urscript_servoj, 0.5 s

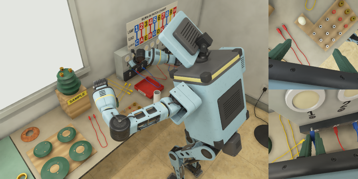R joints 92 -4 -57 58 27 -83 48, 688 20 146, 53 1 -85, 2 -100 0, 11. L joints 134 83 -106 109 101 -81 -33, 440 434 207, 12 -20 -97, -85 -53 1, 110. Torso joints 426. Base. Camera -359 894 1163, 56 -48 -68, -67 -74 -3
servoj([1.5990, -0.0775, -0.9950, 1.0152, 0.4712, -1.4429, 0.8449]) # right
rq_move(230) # right
servoj([2.3393, 1.4538, -1.8493, 1.8939, 1.7642, -1.4196, -0.5774]) # left
rq_move(0) # left
set_torso([0.426])
set_base([0.000, 0.000, 0.0000])

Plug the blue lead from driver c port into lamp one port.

servoj([1.6477, -0.1126, -0.9672, 0.8534, 0.5092, -1.3765, 0.7529]) # right
rq_move(255) # right
set_base([0.000, 0.000, -0.0001])
